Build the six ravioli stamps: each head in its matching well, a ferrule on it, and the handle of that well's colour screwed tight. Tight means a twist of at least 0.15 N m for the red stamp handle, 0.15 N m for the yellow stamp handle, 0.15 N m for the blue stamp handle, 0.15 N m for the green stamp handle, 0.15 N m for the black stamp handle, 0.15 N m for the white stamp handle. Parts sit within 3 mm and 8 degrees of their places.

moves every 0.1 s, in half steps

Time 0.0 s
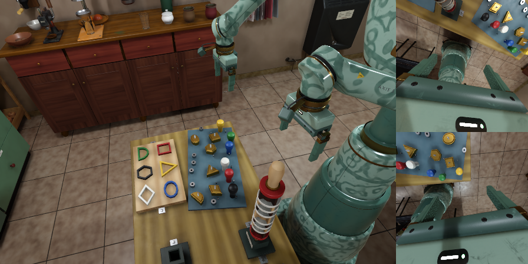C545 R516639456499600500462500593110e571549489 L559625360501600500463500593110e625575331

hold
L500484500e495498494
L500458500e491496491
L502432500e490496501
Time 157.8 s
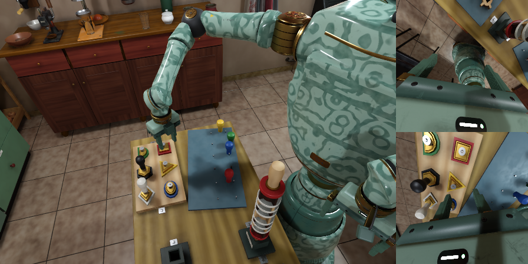C545 R461671405499600500575501566050e493581462 L581653312497600498436500577110e625586256

R593514542502404498500
R593514542502402500500
R593514540500404498500
R595514540500404498500
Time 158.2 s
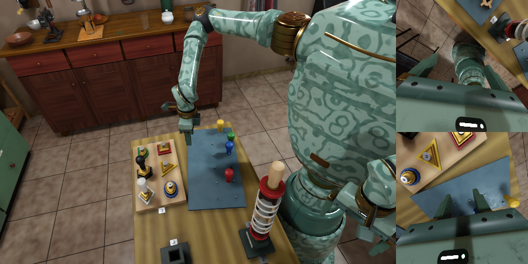C545 R484674415500600500502500600050e502583475 L581653312497600498436500577110e625586256

R593514540502404498500
R593516540502402498500
R591516541500408498500
R591514541500418498500
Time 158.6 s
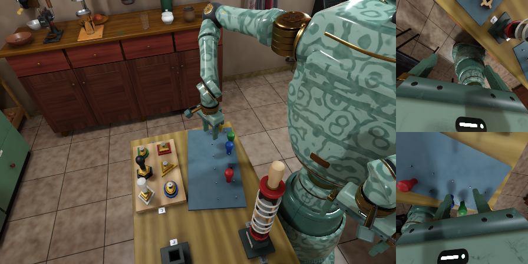C545 R504678423500600500435500576050e510584484 L581653312497600498436500577110e625586256

R591514541500434500500
R584514537500460500500e518492516
R567518529502480500500e502494504
R540526516e487506489
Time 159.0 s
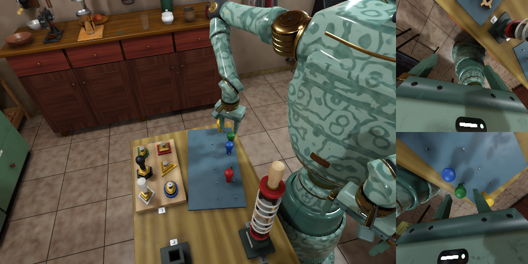C545 R521681430500600500413500549050e515582488 L581653312497600498436500577110e625586256

R517524506500498498500e485508488
hold
hold
R500500500
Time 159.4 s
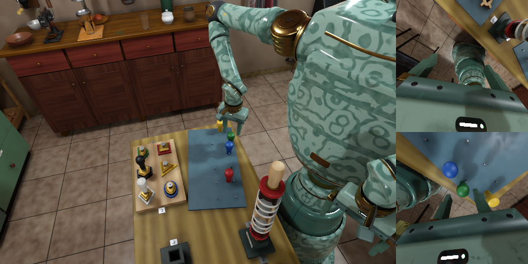C545 R525684432500600500412500548050e513583486 L581653312497600498436500577110e625586256

hold
hold
hold
R500508500
R498520500
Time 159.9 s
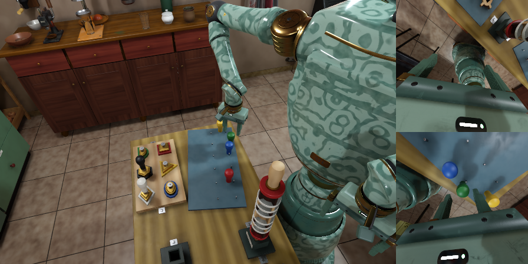C545 R525685432500600500412500548050e512584486 L581653312497600498436500577110e625586256

R498530502
R500536502
R500532500
R500524500
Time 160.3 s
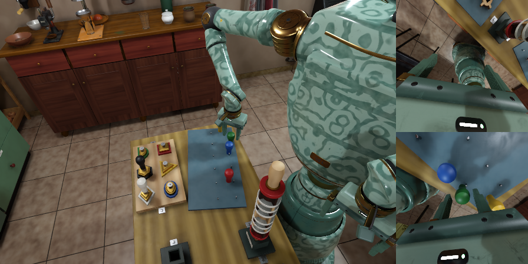C545 R524692432500600500412500548050e508588482 L581653312497600498436500577110e625586256

R500512500
hold
R500500500
R500500500500500502460
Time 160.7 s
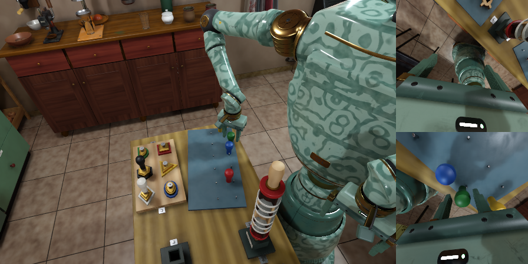C545 R524694432500600500412500548050e507589481 L581653312497600498436500577110e625586256

R502500500500500500460
R502498502500500500460
R500500502500500500490
R500500500500500500490
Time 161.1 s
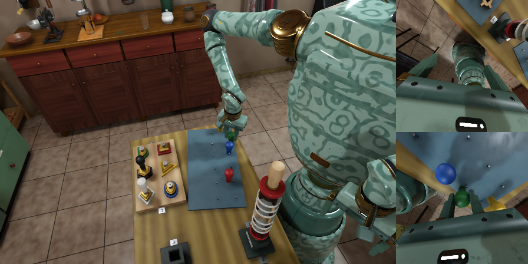C545 R524694432500600500412500548033e507589481 L581653312497600498436500577110e625586256

R500498500500500500490
hold
R500500500
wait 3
R500484500
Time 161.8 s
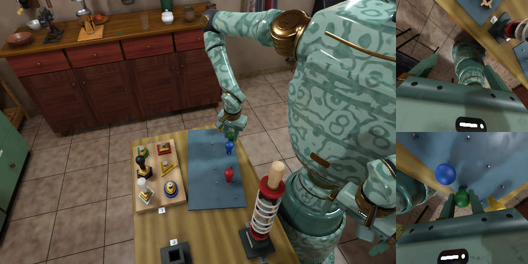C545 R524694432500600500412500548033e507589481 L581653312497600498436500577110e625586256

R498464500
R490446499
R477438496500498500500
R449456491500490500500
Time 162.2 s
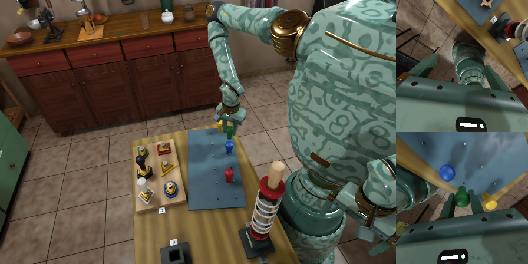C545 R521684431500600500412500547033e513583487 L581653312497600498436500577110e625586256

R422478488500478500500
R408490488500454500500
R406492488500432500500
R408492488500416500500
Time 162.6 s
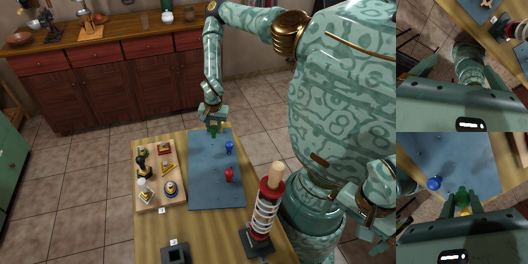C545 R503680429500600500401500516033e512582486 L581653312497600498436500577110e625586256

R408494488500408500500
R408494486500404500500
R408492486500402500500
R408492488500402502500
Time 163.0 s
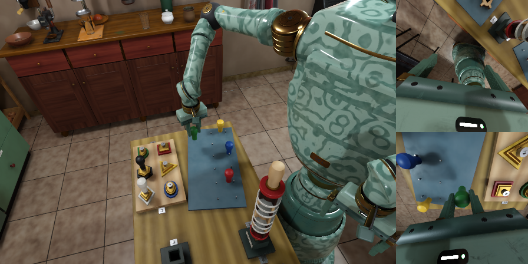C545 R482679426501600500415501447033e507584481 L581653312497600498436500577110e625586256

R408494488498404502500
R408494488498404500500
R408492488500402500500
R408492488500402502500
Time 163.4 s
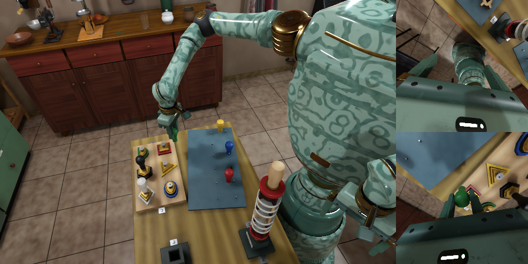C545 R462678423501600500473500404033e500587473 L581653312497600498436500577110e625586256

R410494488500406502500
R410494488500414500500
R410494488500428502500e467514439
R412496487500452502500e468514431
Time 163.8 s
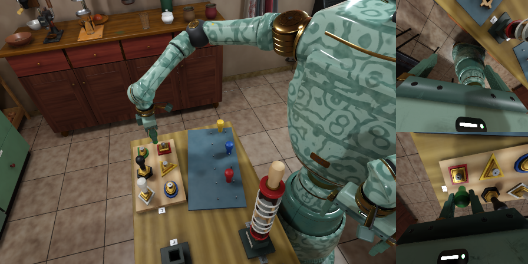C545 R441676421501600500536500407033e493591461 L581653312497600498436500577110e625586256

R418500489500474502500
R443510494500488502500
R472522499
R490518501
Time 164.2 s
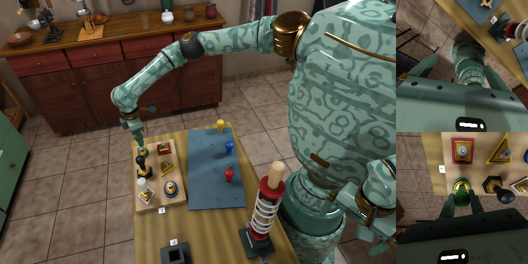C545 R428679419501600500547500412033e489596448 L580653312497600498436500577110e625586256

R498508500
hold
hold
R500500502
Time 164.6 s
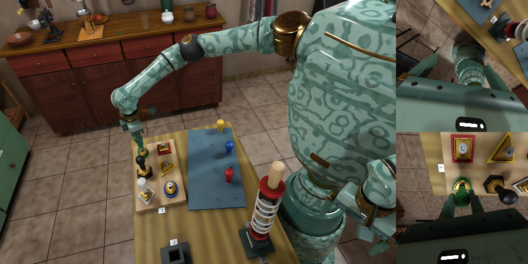C545 R428680419500600500547500412033e489596447 L581653312497600498436500577110e625586256

hold
hold
R500500500
R500502498
hold
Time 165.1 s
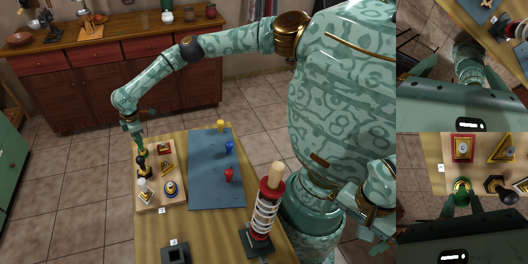C545 R428680419500600500547500412033e489597446 L581653312497600498436500577110e625586256

R500502500
R500508502
R500512502
R500508500
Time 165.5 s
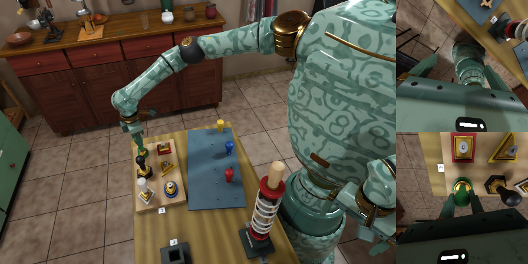C545 R428682419500600500546500411033e489598445 L581653312497600498436500577110e625586256

hold
hold
R502504500498548500500
R502504500498596500500
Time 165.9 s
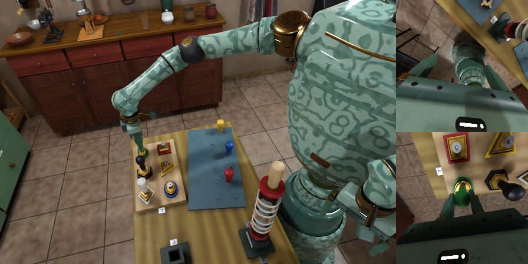C545 R428682419499600500523500403033e489598446 L581653312497600498436500577110e625586256

R500504500500614500500e497494492
R500504500500616500500
R500504500500616500500
R500504500500616500500
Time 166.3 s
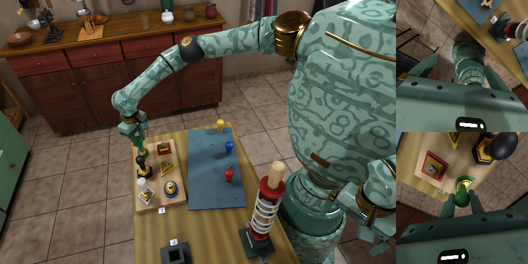C545 R428682419500600500441500419033e488597445 L581653312497600498436500577110e625586256

R498504500500614502500e498492496
R498504500500616502500
R498504502500618502500
R498504502500616502500
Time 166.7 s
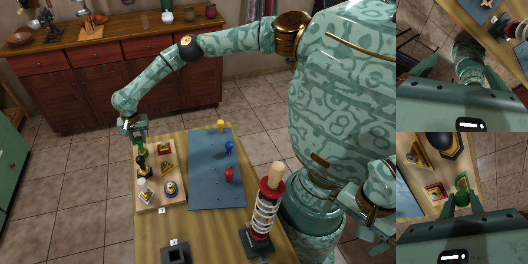C545 R428682418500600500400500494033e488595444 L581653312497600498436500577110e625586256

R498504502500616502500e498492496
R498504502500616502500
R498504502502616502500
R498502504502616502500
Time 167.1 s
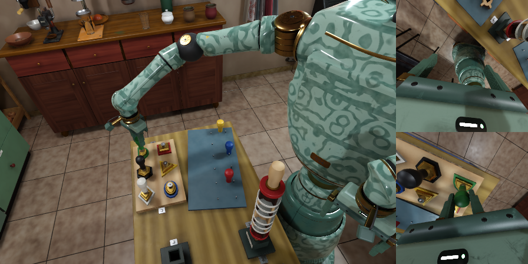C545 R428682418500600500432500573033e487594443 L581653312497600498436500577110e625586256

R498502504502616502500e498490496
R498502504502616500500
R498502502502616500500
R500502502502614502500
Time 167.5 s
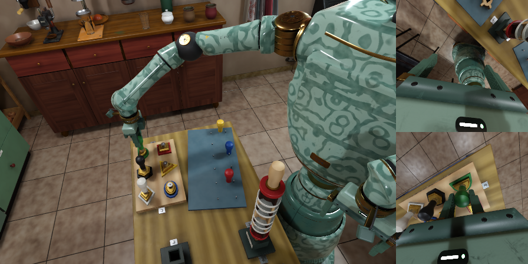C545 R428682418500600499512501599033e487593442 L581653312497600498436500577110e625586256

R502502504502614502500
R500502504502616500500
R502502504502616498500
R502502502502614498500
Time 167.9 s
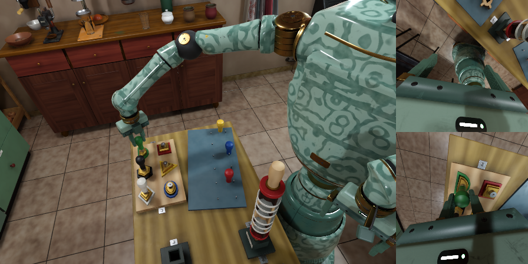C545 R428682419500600499584501554033e486591442 L581653312497600498436500577110e625586256

R502502502502616500500e500504498
R502502502502608500500
R502502502500566500500
R502502500500522498500
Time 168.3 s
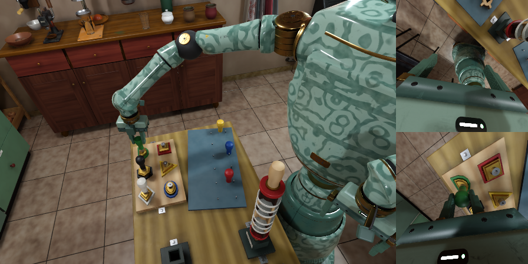C545 R428682419499600500600501495033e487592442 L581653312497600498436500577110e625586256

hold
hold
R504502500500500500514
hold
